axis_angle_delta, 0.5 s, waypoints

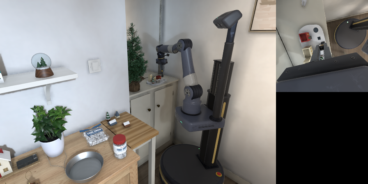R 157 -481 245, -17 -12 -98, -58 82 0, 14. Base. Camera 667 1070 648, -15 -92 -37, -99 17 -2

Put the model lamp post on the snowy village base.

position: -0.6 -3.0 -3.3; rotation: -0.23 -0.01 -0.97 5.3; gripper: 0.0
base: 0.0 0.0 0.0
